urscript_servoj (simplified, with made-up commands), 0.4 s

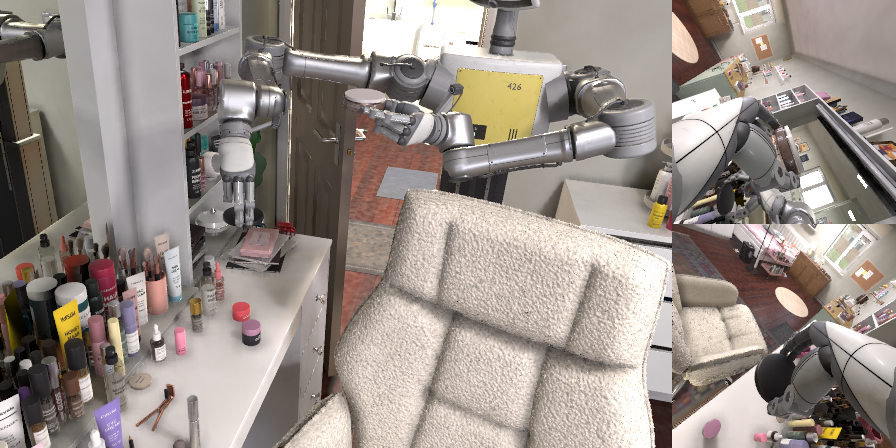R joints 48 92 -50 101 91 -48 7, 620 -522 390, 2 0 -100, 95 30 2, 74, tips 11 5 134, 26 95 136, 7 96 135, -11 46 60. L joints 92 20 -91 97 -29 -57 -131, 561 -291 624, 9 -93 34, -100 -8 6, 49, tips 12 -9 134, 16 -98 136, 7 -49 67, -12 -47 60. Torso joints 826. Camera 1656 -189 921, -88 -12 -45, -16 98 6
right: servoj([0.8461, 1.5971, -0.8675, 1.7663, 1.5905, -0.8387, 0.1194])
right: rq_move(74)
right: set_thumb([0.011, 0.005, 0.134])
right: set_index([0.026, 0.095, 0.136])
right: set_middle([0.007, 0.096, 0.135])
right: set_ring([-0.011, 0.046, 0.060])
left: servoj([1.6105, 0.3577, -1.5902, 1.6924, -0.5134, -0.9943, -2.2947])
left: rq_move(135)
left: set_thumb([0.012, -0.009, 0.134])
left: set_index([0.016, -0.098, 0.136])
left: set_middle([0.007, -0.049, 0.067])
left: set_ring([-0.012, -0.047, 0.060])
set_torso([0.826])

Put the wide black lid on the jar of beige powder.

right: servoj([1.0308, 1.5824, -0.7456, 1.5814, 1.9785, -1.1896, -0.4080])
right: rq_move(111)
right: set_thumb([0.013, 0.047, 0.127])
right: set_index([0.024, 0.074, 0.134])
right: set_middle([0.007, 0.076, 0.132])
left: servoj([1.6113, 0.3587, -1.5897, 1.6932, -0.5121, -0.9941, -2.2952])
left: rq_move(171)
left: set_thumb([0.017, -0.055, 0.123])
left: set_index([0.020, -0.052, 0.129])
left: set_middle([0.007, -0.048, 0.068])
